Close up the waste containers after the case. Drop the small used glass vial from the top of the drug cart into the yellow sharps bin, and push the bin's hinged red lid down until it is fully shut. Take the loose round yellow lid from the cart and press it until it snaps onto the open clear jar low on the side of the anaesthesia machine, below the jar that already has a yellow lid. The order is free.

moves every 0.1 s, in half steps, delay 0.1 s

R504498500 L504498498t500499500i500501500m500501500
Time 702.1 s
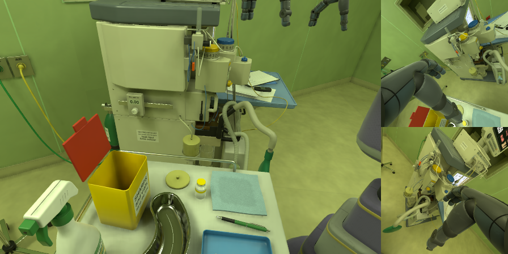C533 R615532454500600500437500577083t517489604i526592607m507592607e689494487 L545520391500600500563499422082t517511604i526408607m507408607e573491300

L501510494500498500500t500489501i500512500m500512500
L493528487502494502500
L489540483502492502500t500487501i500511500m500511500e493556489
L491542485502494502500t500494500i500504500m500504500e503528486
L491542485502494502500t500495500i500505500m500505500e516488483
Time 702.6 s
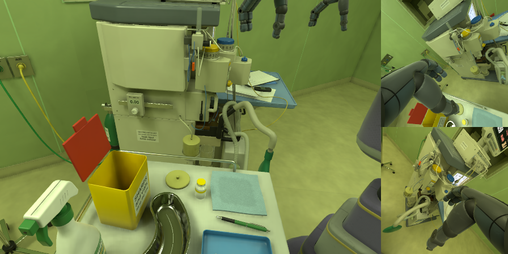C533 R615532454500600500437500577083t517489604i526592607m507592607e689494487 L542528389500600501566501425060t517497606i526421607m507421607e572499298

L491540483500492504500t500495500m500502500e520470484
L488554479500490504500t500498500m500503500
L480576472502488504500t500489500i500507500m500503500
L473590467504486504500t500501500i500501500m500501500
L473596465504484504500
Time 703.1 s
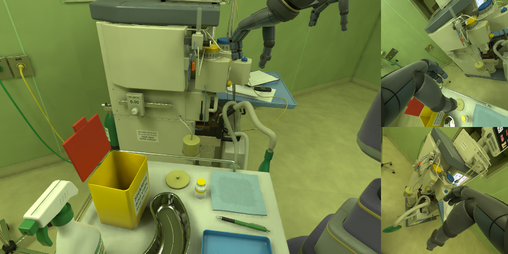C533 R615532454500600500437500577083t517489604i526592607m507592607e689494487 L536546382496600502573504432047t517490606i526426607m507426607e577492294

L475596466504484504500
L475594466503484506500
L473594467503484506500
L473594467504484504500
L473596465504484504500
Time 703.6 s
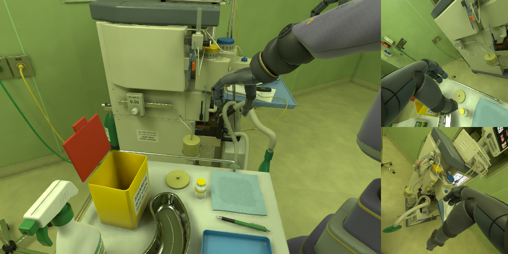C533 R615532454500600500437500577083t517489604i526592607m507592607e689494487 L528573373492600505582509444053t517494606i526425607m507425607e575498294

L473594467501484506500
L473594467501484506500
L475594468503482506500
L475592468503484506500
L475588468503484506500
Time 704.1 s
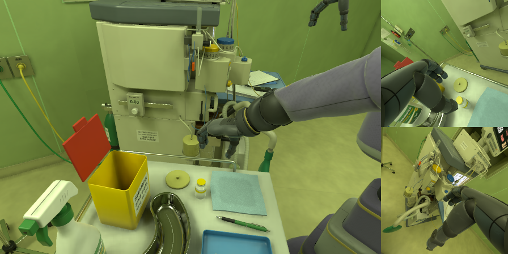C533 R615532454500600500437500577083t517489604i526592607m507592607e689494487 L520600365487599506589515457053t517494606i526425607m507425607e571512298

L478572474504488504500
L487550483502490502500
L493528489500494502500
L499512494
hold
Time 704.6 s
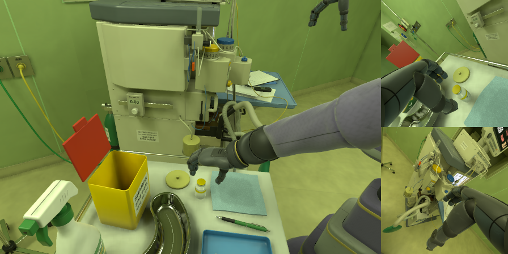C533 R615532454500600500437500577083t517489604i526592607m507592607e689494487 L516613360484599506592517464053t517494606i526425607m507425607e569521301

hold
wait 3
L504492500
hold
L504494500
hold
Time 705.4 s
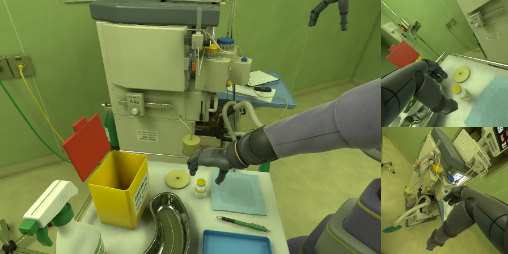C533 R615532454500600500437500577083t517489604i526592607m507592607e689494487 L517612360484599506592517464053t517494606i526425607m507425607e569520301

hold
L497514508t500498500i500502500m500502500
L490532517t500495500i500503500
L490548519t501484499i500511498m500506499
L493554513t500493500i500505500m500503500
L499552506t500503500i500499500m500499500
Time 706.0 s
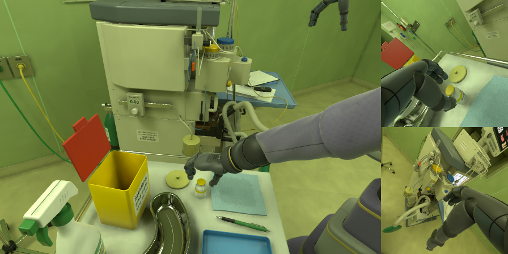C533 R615532454500600500437500577083t517489604i526592607m507592607e689494487 L514620364484599506592517464039t517485605i526430606m507430606e568527304

L504540500
L504520498
hold
hold
Lt500495500i500505500m500505500
hold
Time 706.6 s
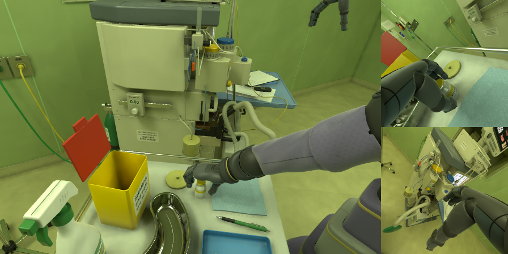C533 R615532454500600500437500577083t517489604i526592607m507592607e689494487 L514628364484599506592517464045t517490606i526429606m507429606e569534307

Lt500495500i500505500m500505500
Lt500496500i500505500m500505500
Lt500496500i500505500m500505500
Li500505500m500505500
Lt500496500i500505500m500505500
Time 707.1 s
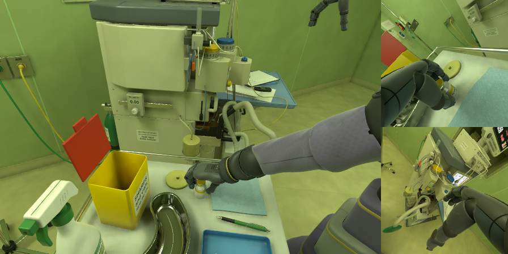C533 R615532454500600500437500577083t517489604i526592607m507592607e689494487 L514628364484599506592517464032t517484606i526437606m507437606e569534307

Lt500496500i500505500m500505500
Lt500501500i500505500m500499500
Li500505500m500499500
L504498498i500506500
hold
hold
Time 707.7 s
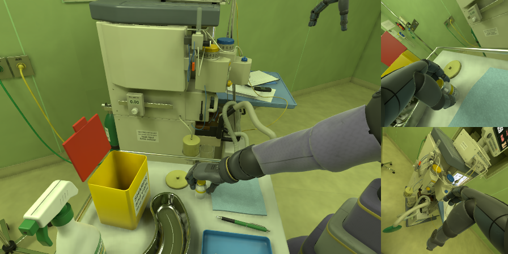C533 R615532454500600500437500577083t517489604i526592607m507592607e689494487 L514628364484598506592517464028t517485606i526441607m507441607e569534307

Li500506500
hold
Lt500498500i500502500m500501500
Lt500491499i500506498m500504499
Lt501483497i500511496m500506498
Lt501479495i500514494m500508497
Li500513495
Li500514495m500508498
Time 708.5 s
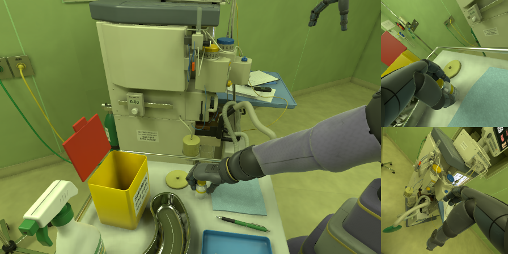C533 R615532454500600500437500577083t517489604i526592607m507592607e689494487 L514628364484599506592517464024t518483606i526442607m507442607e569534307

Lt500483496i500512496m500507498
Lt499486497i500510497m500506498
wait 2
L502498500
hold
L502498500
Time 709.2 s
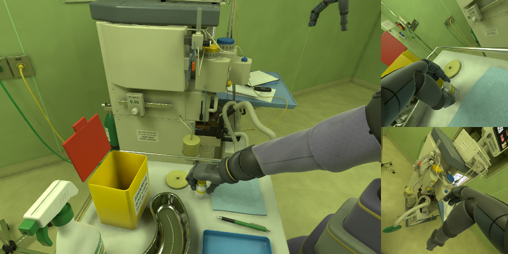C533 R615532454500600500437500577083t517489604i526592607m507592607e689494487 L514628364484599506592517464024t518483606i526443607m507443607e569534307

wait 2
L502476500t499482496i500512496m500507498
L502452500502498502500t500481495i500513495
L494424497502496504500t499485497i500510497m500506498
L490406495502494504500
L479396490501490506500
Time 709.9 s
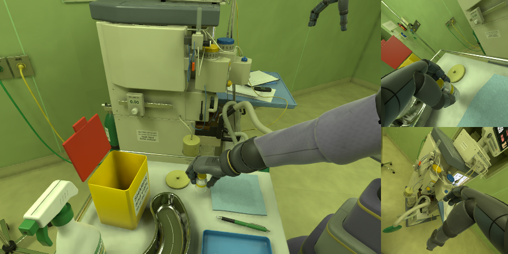C533 R615532454500600500437500577083t517489604i526592607m507592607e689494487 L513617364482598506592519466024t518483606i526443607m507443607e568525303

L471396489501488506500
L467398489501486508500t499483496i500511496
L463400489503486510500t499481496i500512496m500507498
L449412483503484510500t499480495i500513495
L434428478501484508500
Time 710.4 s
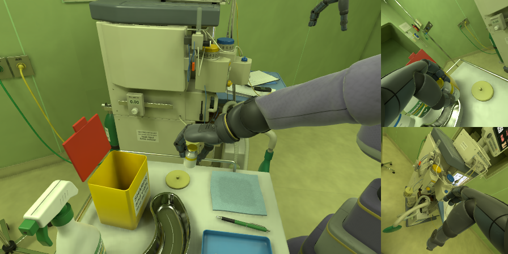C533 R615532454500600500437500577083t517489604i526592607m507592607e689494487 L505593361475597506594525476024t518483606i526443607m507443607e570514299

L420456475501486508500
L412476474503488508500
L410488474501488510500t499482496i500512496
L412492474501486510500t499480495i500513495
L416500474501488508500
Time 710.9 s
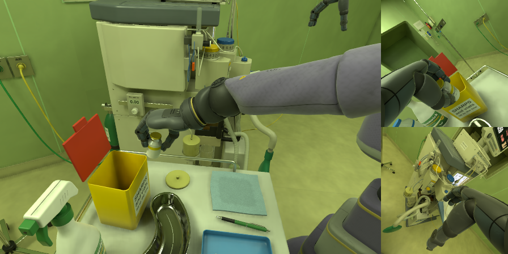C533 R615532454500600500437500577083t517489604i526592607m507592607e689494487 L482582355467594504594533489024t518483606i526443607m507443607e568517302

L420508477501490506500
L443530485501492506500
L470548493
L488550497
L498540500t498486497i500509497m500505498
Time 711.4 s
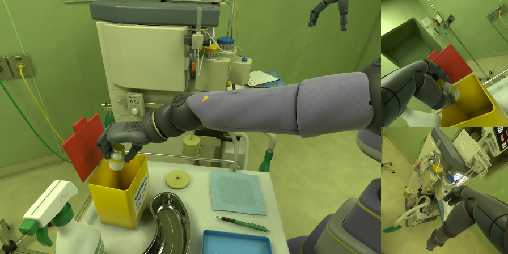C533 R615532454500600500437500577083t517489604i526592607m507592607e689494487 L463589350463593502593537497024t518483606i526443607m507443607e564531314

L504520500
L504504500
hold
hold
hold
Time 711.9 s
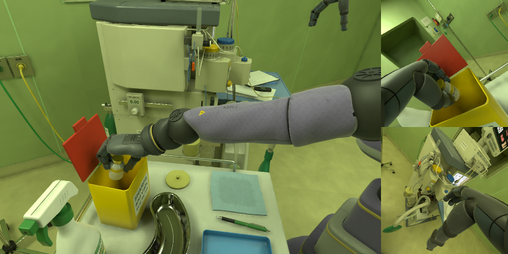C533 R615532454500600500437500577083t517489604i526592607m507592607e689493487 L462595350462593502593538497024t517483606i526443607m507443607e564535318

hold
L506494499
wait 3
Lt499492499i500505499m500503499
Lt500499500i500499500m500499500
L504494500t500502500i500498500m500498500
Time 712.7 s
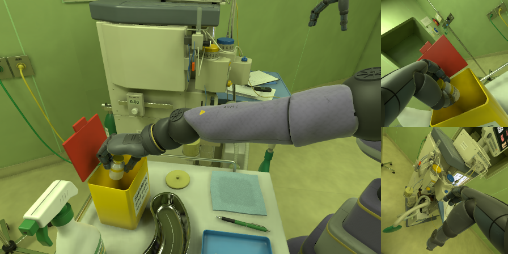C533 R615532454500600500437500577083t517489604i526592607m507592607e689494487 L463595350462593502593538497026t517484606i526442607m507442607e564535317

Lt500504500i500496500m500496500
Lt500509500i500489500m500488500
Lt500517499i500482499m500480499
Lt500511499m500485499
Lt500505499
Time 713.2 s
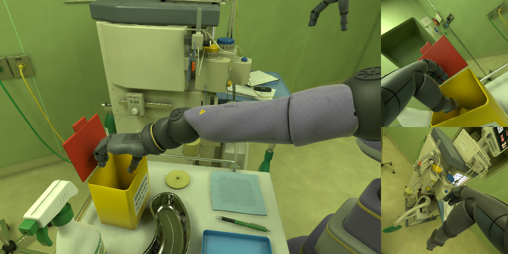C533 R615532454500600500437500577083t517489604i526592607m507592607e689494487 L463594350462593502593538497058t517498606i526424606m507424606e564535317

Li500498500m500498500
hold
hold
hold
L504488500
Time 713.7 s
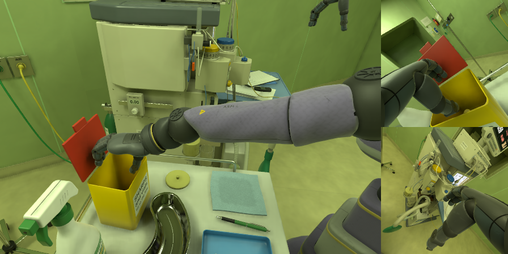C533 R615532454500600500437500577083t517489604i526592607m507592607e689494487 L463594350462593502593538497060t517498605i526422606m507422606e564535317

L506474501
L506454503500498502500e497472488
L504434504
L504422504500500504500
L505418507
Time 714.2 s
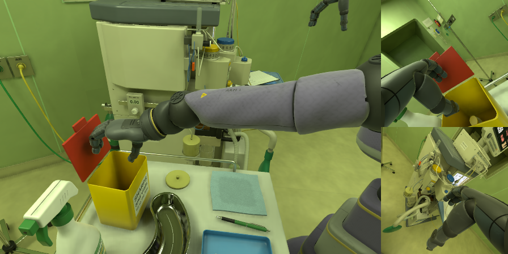C533 R615532454500600500437500577083t517489604i526592607m507592607e689494487 L463582351461592501592539498060t517498605i526422606m507422606e564527313

L505424507
L504434504500500502500
L504454502
L504476502
hold
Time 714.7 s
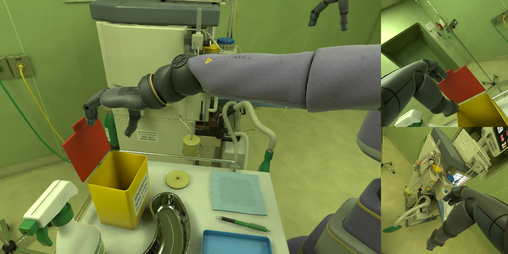C533 R615532454500600500437500577083t517489604i526592607m507592607e689494487 L463568352460591501591540497060t517498605i526422606m507422606e564522310

hold
hold
L486490503499502506500
L463482507499502512500
L449486512501502512500
L441496513
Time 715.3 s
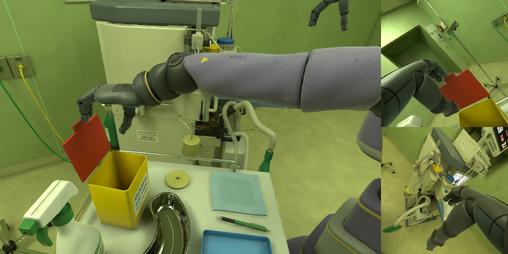C533 R615532454500600500437500577083t517489604i526592607m507592607e689494487 L457566353455589501589545497060t517498605i526422606m507422606e562526316

L453516510500500504500
L479542506
L510554497
L539546489
L562530483
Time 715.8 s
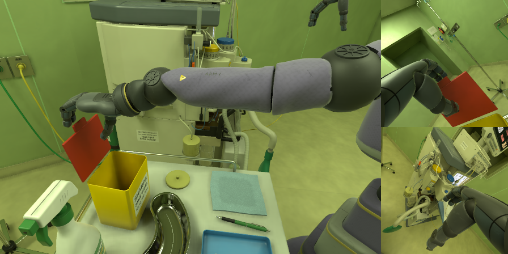C533 R615532455500600500437500577083t517489604i526592607m507592607e689494487 L449574355453588502588547496060t517498605i526422606m507422606e560532328

L578514483500500498500
L584508485500500496500
R504498500 L586522486501500494500
L582542485501500490500
L567556488501500486500
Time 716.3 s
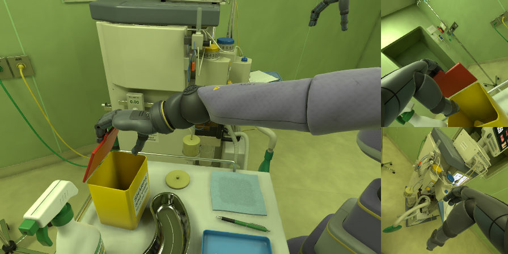C533 R615531454500600500437500577083t517489604i526592607m507592607e689493487 L468581351455589501589545496060t517498605i526422606m507422606e566526307

L549562490499500486500
L529556495499500488500
L514546497501500492500
L506536499500500496500
L504524500e497516514
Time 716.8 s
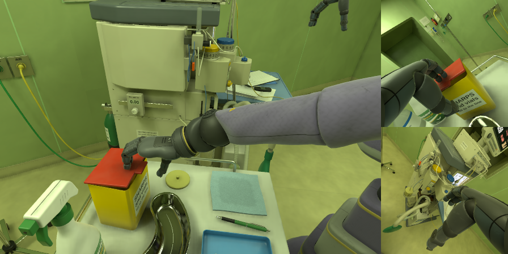C533 R615532454500600500437500577083t517489604i526592607m507592607e689494487 L479597348464593501593536496060t517498605i526422606m507422606e568527305

L504512500
hold
hold
hold
L508488499t500488501i500510501m500510501
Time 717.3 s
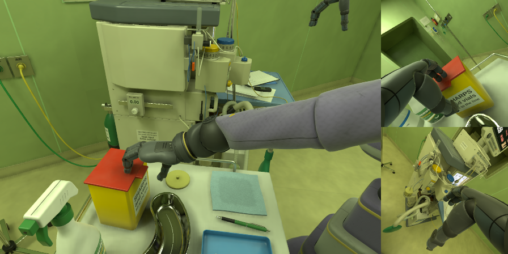C533 R616532454500600500437500577083t517489604i526592607m507592607e689493487 L479599348463593501593537497061t517498605i526421606m507421606e567528306

L516468501498502496500t500486501i500513501m500513501
L528458525497510492500t499488500i500512500m500512500
L540462552497518484500t500491500i500507500m500507500
L544472572496522476500t500499500i500506500m500506500
L541486578494524473500t500498500
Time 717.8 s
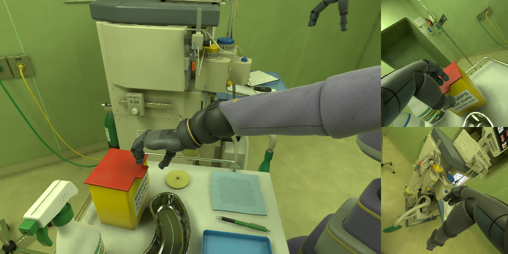C533 R615532454500600500437500577083t517489604i526592607m507592607e689493487 L484593354470595502595530489034t517484606i526434607m507434607e568522304

R502498500 L541508580492524473500t500501500i500501500m500501500
L537528576494524473500t500494499i500504499m500502499
L531554559496520480500t500497500i500501500m500501500
L525578540497514486500t500494499i500505499m500503499
L518592524497508492500t499500500i500499500m500499500
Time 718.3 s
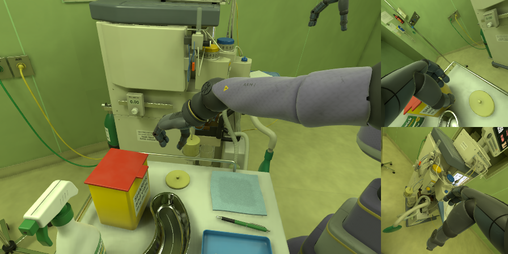C533 R615532454500600500437500577083t517489604i526592607m507592607e689493487 L494598374494600501595506469025t517480606i526439606m507439606e565529311

L513590515499504494500t500501500i500499500m500499500
L509570509498504496500
L507544507
L506522503
L504506500
